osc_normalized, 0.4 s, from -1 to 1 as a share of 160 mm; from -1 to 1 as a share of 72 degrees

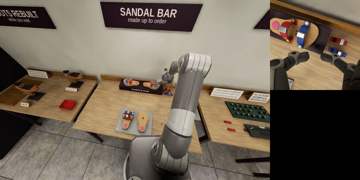R 711 -160 986, 22 14 -97, 9 -99 -13, 28, tips 0 -27 158, 30 125 157, 0 24 160, -30 125 157. Base. Camera 18 155 1702, 65 -1 -76, -1 -100 0

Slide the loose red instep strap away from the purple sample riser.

[0.203, -0.496, -0.227, 0.016, -0.027, -0.178, 0.63, 0.000, 0.000, 0.000, 0.000, 0.000, 0.000, 0.000, 0.000, 0.000, 0.000, 0.000, 0.000, 0.000, 0.000, 0.000]
